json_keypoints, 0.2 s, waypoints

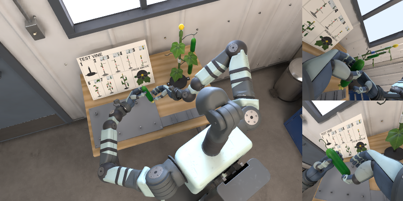R 478 -32 962, 34 86 -37, 81 -47 -35, 44, tips 12 11 104, 18 67 105, 4 67 105, -10 68 102. L 515 1 993, -37 -88 31, -79 47 39, 22, tips 13 -21 104, 17 -55 105, 3 -55 105, -11 -55 102. Base. Camera -57 273 2091, 41 -21 -89, -58 -81 -7
{"right": {"points": [437.2, -135.8, 1006.1, 452.1, -17.1, 972.9, 504.1, -47.2, 950.4], "thumb": [12.3, 10.5, 104.0], "index": [17.6, 67.3, 105.3], "middle": [3.7, 67.3, 105.1], "ring": [-10.4, 67.6, 102.0]}, "left": {"points": [559.3, 106.2, 955.6, 498.7, 10.9, 1001.3, 531.9, -8.9, 984.8], "thumb": [13.5, -20.7, 104.4], "index": [17.1, -55.4, 104.9], "middle": [3.0, -55.1, 105.3], "ring": [-10.7, -54.5, 102.4]}, "base": [0.0, 0.0, 0.000]}

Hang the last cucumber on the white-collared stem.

{"right": {"points": [433.2, -145.8, 1006.5, 447.9, -27.0, 973.3, 500.0, -57.1, 950.8], "thumb": [12.3, 10.3, 103.9], "index": [17.6, 67.5, 105.3], "middle": [3.8, 67.1, 105.0], "ring": [-10.3, 67.8, 102.0]}, "left": {"points": [578.8, 104.7, 953.8, 524.4, 6.0, 997.1, 545.7, -6.8, 986.3], "thumb": [13.5, -35.2, 100.8], "index": [17.8, -48.8, 103.4], "middle": [3.3, -49.9, 103.6], "ring": [-9.9, -52.8, 101.6]}, "base": [0.2, -0.2, 0.000]}
